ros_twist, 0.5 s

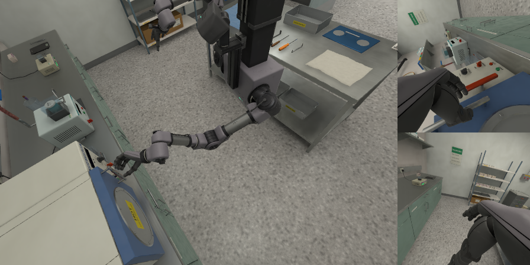R 383 -469 1332, 38 -13 -92, -9 -99 10, 96, tips 15 -12 123, 26 105 124, 5 106 125, -16 106 122, -40 102 103. L 802 181 1167, 89 30 -35, -30 95 5, 31, tips 15 -25 124, 23 -70 125, 5 -72 125, -13 -71 122, -33 -71 109. Base. Camera 517 642 1925, -13 -53 -84, -90 41 -12

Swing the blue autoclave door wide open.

right_twist: {linear: {x: 0.000, y: 0.000, z: 0.000}, angular: {x: 0.00, y: 0.00, z: 0.00}}
right_gripper: {position: 0.096}
right_thumb: {thumb_x: 0.000, thumb_y: 0.000, thumb_z: 0.000}
right_index: {index_x: 0.000, index_y: 0.000, index_z: 0.000}
right_middle: {middle_x: 0.000, middle_y: 0.000, middle_z: 0.000}
right_ring: {ring_x: 0.000, ring_y: 0.000, ring_z: 0.000}
right_little: {little_x: 0.000, little_y: 0.000, little_z: 0.000}
left_twist: {linear: {x: 0.006, y: 0.011, z: 0.021}, angular: {x: 0.00, y: -0.02, z: -0.05}}
left_gripper: {position: 0.031}
left_thumb: {thumb_x: 0.000, thumb_y: 0.008, thumb_z: 0.002}
left_index: {index_x: -0.001, index_y: 0.001, index_z: 0.000}
left_middle: {middle_x: 0.000, middle_y: 0.007, middle_z: -0.001}
left_ring: {ring_x: 0.000, ring_y: 0.000, ring_z: 0.000}
left_little: {little_x: 0.000, little_y: 0.000, little_z: 0.000}
cmd_vel: {linear: {x: 0.000, y: 0.000}, angular: {z: 0.000}}
